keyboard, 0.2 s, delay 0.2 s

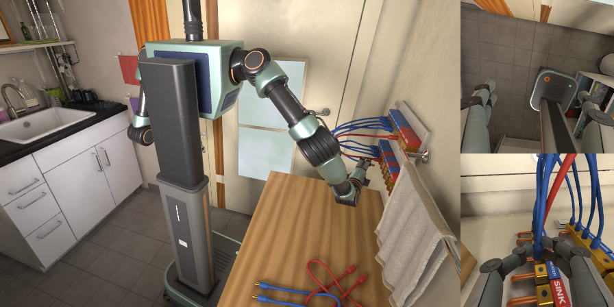R 577 563 847, 63 -10 77, -5 -100 -9, 9, tips 0 -13 144, 12 12 146, -12 14 146. L -244 685 1223, 0 100 0, 97 0 -25, 126, tips 0 75 145, 12 -74 147, -12 -74 147. Base. Camera 1523, -1 51 86, 100 2 0

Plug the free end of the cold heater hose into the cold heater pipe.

R> x9
